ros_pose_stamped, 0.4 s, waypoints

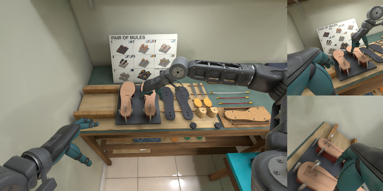R 477 -383 997, 5 -3 -100, 76 65 1, 70, tips 15 -12 123, 15 102 125, 6 44 80, -10 40 66. L 437 -51 1107, -14 -39 -91, -70 69 -18, 96, tips 15 12 123, 21 -106 124, 4 -106 125, -13 -107 122. Head -46 50. Camera 213 -56 1522, 44 -46 -77, -72 -69 0
right_pose: {position: {x: 0.4767, y: -0.3835, z: 0.9967}, orientation: {x: 0.417, y: 0.909, z: -0.005, w: 0.028}}
right_gripper: {position: 0.0696}
right_thumb: {thumb_x: 0.0149, thumb_y: -0.0116, thumb_z: 0.1231}
right_index: {index_x: 0.0153, index_y: 0.1024, index_z: 0.1248}
right_middle: {middle_x: 0.0060, middle_y: 0.0437, middle_z: 0.0799}
right_ring: {ring_x: -0.0100, ring_y: 0.0403, ring_z: 0.0656}
left_pose: {position: {x: 0.4373, y: -0.0512, z: 1.1069}, orientation: {x: 0.358, y: -0.910, z: 0.157, w: 0.141}}
left_gripper: {position: 0.0960}
left_thumb: {thumb_x: 0.0150, thumb_y: 0.0120, thumb_z: 0.1231}
left_index: {index_x: 0.0211, index_y: -0.1057, index_z: 0.1242}
left_middle: {middle_x: 0.0040, middle_y: -0.1062, middle_z: 0.1253}
left_ring: {ring_x: -0.0125, ring_y: -0.1069, ring_z: 0.1215}
head: {pan: -0.810, tilt: 0.877}

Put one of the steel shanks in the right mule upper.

right_pose: {position: {x: 0.4760, y: -0.3856, z: 0.9973}, orientation: {x: 0.417, y: 0.909, z: -0.005, w: 0.028}}
right_gripper: {position: 0.0693}
right_thumb: {thumb_x: 0.0149, thumb_y: -0.0094, thumb_z: 0.1238}
right_index: {index_x: 0.0149, index_y: 0.1023, index_z: 0.1247}
right_middle: {middle_x: 0.0059, middle_y: 0.0432, middle_z: 0.0747}
right_ring: {ring_x: -0.0095, ring_y: 0.0406, ring_z: 0.0653}
left_pose: {position: {x: 0.4373, y: -0.0513, z: 1.1069}, orientation: {x: 0.358, y: -0.909, z: 0.157, w: 0.141}}
head: {pan: -0.808, tilt: 0.878}
